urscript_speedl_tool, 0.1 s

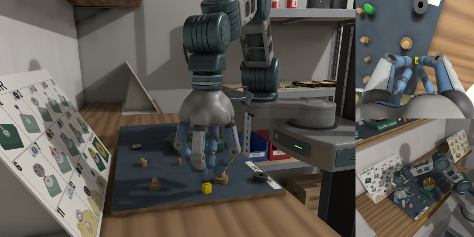R 54 225 505, 0 100 0, -38 0 -92, 28, tips 0 -24 158, 23 0 158, 0 23 158, -23 0 157. Base. Camera 1154, -1 24 97, 100 2 0

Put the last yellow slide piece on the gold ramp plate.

speedl(in_tool([0.009, 0.009, 0.033, 0.00, 0.00, 0.00]), a=5)
rq_move(210)
set_thumb([0.000, 0.000, 0.000])
set_index([0.000, 0.000, 0.000])
set_middle([0.000, 0.000, 0.000])
set_ring([0.000, 0.000, 0.000])
set_base([0.000, 0.000, 0.00])
